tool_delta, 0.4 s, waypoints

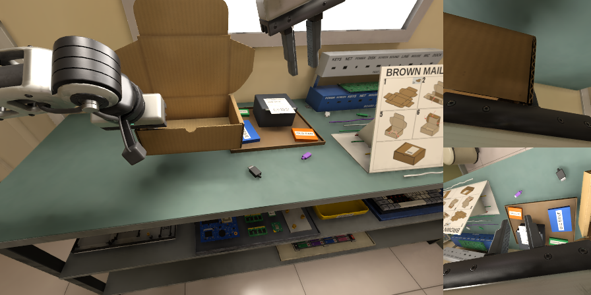R 149 95 342, 37 93 5, -92 37 -11, 26. L -167 233 332, -8 79 61, -99 0 -12, 9. Base. Head 6 41. Camera 1135, 0 66 75, 100 0 0

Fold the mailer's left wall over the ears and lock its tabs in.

R500499500500500500500 L500501501501500500491 B500500636 E499500
